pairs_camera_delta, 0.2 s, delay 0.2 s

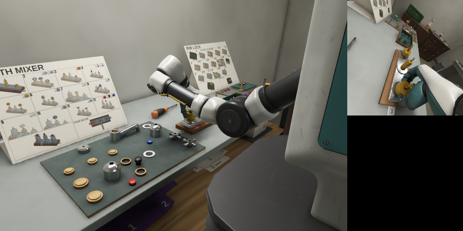R 68 -7 952, -2 92 40, 86 -19 47, 33, tips 14 22 124, 23 70 125, 5 70 125, -10 42 56, -22 42 51. Base. Camera 434, 2 -92 -39

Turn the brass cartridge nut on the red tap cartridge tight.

position x=+1 y=+0 z=+0 rotation rx=-0.7 ry=-6.4 rz=-2.8 grip=-14 thumb thumb_x=+1 thumb_y=+2 thumb_z=+0 index index_x=+0 index_y=-1 index_z=+0 middle middle_x=+0 middle_y=-1 middle_z=-1 ring ring_x=+0 ring_y=+0 ring_z=+0 little little_x=+0 little_y=+0 little_z=+0 | base forward=+0 left=+0 turn_left=+0.0
